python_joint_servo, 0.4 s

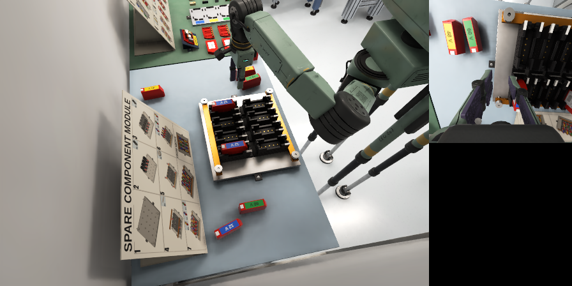R joints -45 115 70 108 60 100 -76, 622 -119 991, 1 1 -100, -9 100 1, 32. Torso joints 576. Base. Camera 805 451 1596, -8 -48 -87, -98 19 -2
arm.servo_j([-0.781, 2.015, 1.214, 1.893, 1.041, 1.741, -1.322])
arm.gripper.move(0.032)
torso.move(0.576)
base.move(0.000, 0.000, 0.000)

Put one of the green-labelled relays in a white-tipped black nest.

arm.servo_j([-0.628, 1.972, 1.172, 2.058, 1.026, 1.698, -1.739])
torso.move(0.577)
